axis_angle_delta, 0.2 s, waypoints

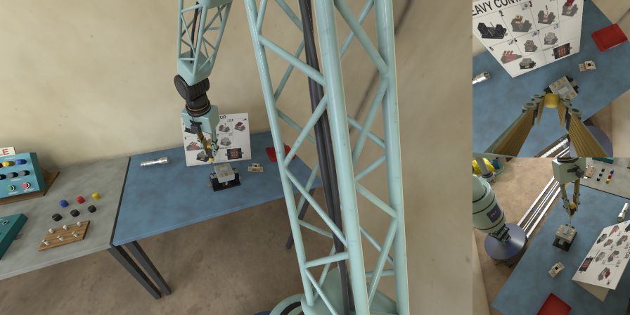R 742 63 240, 22 -14 -97, -65 -76 -4, 31. Base. Head -20 38. Camera 61 180 725, 74 -27 -61, -34 -94 0

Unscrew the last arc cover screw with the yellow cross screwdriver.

position: 0.0 -0.1 -0.2; rotation: -0.07 0.02 1.00 13.4; gripper: 0.0
base: 0.0 0.0 0.0
head: -0.7 0.0
